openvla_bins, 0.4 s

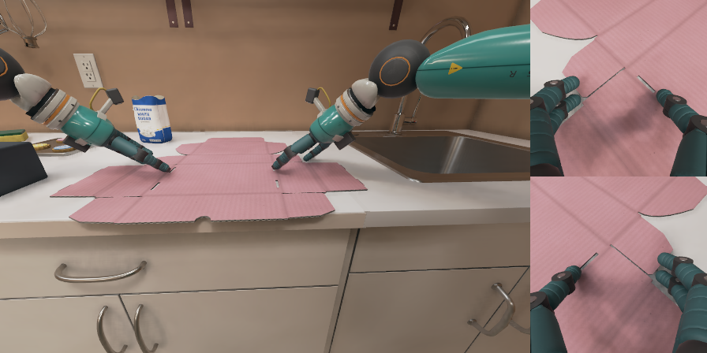R 65 -42 442, -52 45 72, 68 -30 67, 90, tips 0 -54 146, 12 53 147, -12 53 147. L -249 -35 427, 48 43 77, 74 27 -61, 90, tips 0 54 146, 12 -53 147, -12 -54 146. Base. Head -3 24. Camera 1071, 0 -92 -40

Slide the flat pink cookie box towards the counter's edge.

137 136 108 128 126 128 182 128 128 128 128 128 128 128 128 128 145 137 107 126 129 127 184 128 128 128 128 128 128 128 129 129 128 128 128 128 128
